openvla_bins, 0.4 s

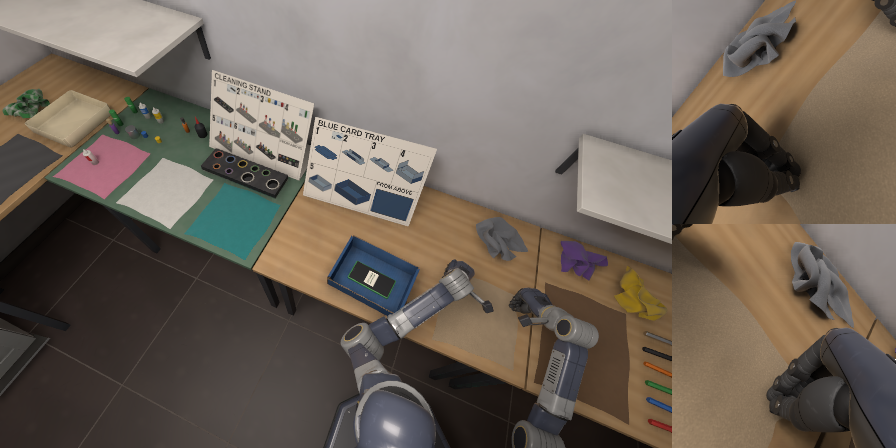R 583 270 1020, -5 48 88, 6 -87 48, 0, tips 14 43 125, 22 51 126, 4 47 125, -13 47 122, -28 49 110. L 400 201 1050, -4 49 87, -69 62 -38, 0, tips 15 -42 126, 21 -52 126, 4 -49 126, -12 -47 121, -28 -49 110. Base. Camera 1004, 5 -50 -86

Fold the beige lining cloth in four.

132 123 125 122 128 128 0 126 105 135 128 144 132 127 143 131 128 138 128 128 138 128 128 121 126 123 125 129 5 128 139 128 128 119 128 128 119 128 128 118 128 128 119 128 128 128 128
